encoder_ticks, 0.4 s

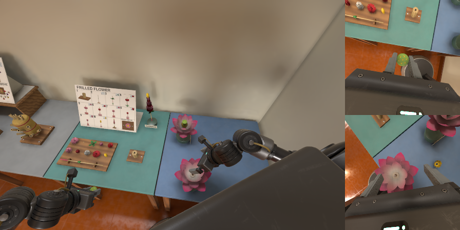R joints -4 45 -23 128 -62 -51 -104, 344 -263 944, 38 24 -89, 54 -84 0, 110. L joints 22 40 -45 122 -72 -53 -84, 401 197 958, 36 -26 -90, -58 -82 1, 29. Torso joints 945. Base. Head -24 50. Camera 121 -31 1636, 59 -26 -77, -41 -91 0
2003,2560,1791,3501,1339,1463,864,110,2294,2506,1535,3440,1227,1450,1093,29,945,0,0,2048,1774,2617

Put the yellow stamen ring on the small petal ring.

2047,2610,1855,3372,1337,1567,880,54,2293,2506,1536,3439,1228,1450,1090,0,945,0,0,2048,1775,2618
